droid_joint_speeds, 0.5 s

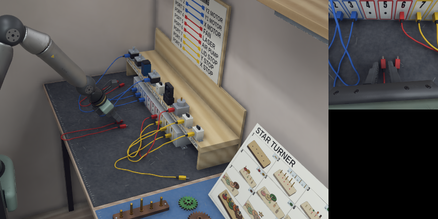R joints 70 22 -5 121 4 2 -1, 181 -534 35, 13 -56 -82, -98 -22 0, 23. Torso joints 435. Camera -1267 -195 1025, 79 -30 -54, -33 -94 4

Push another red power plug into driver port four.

[0.02, 0.07, 0.03, 0.01, 0.00, -0.08, 0.00, 0.79, 0.000]
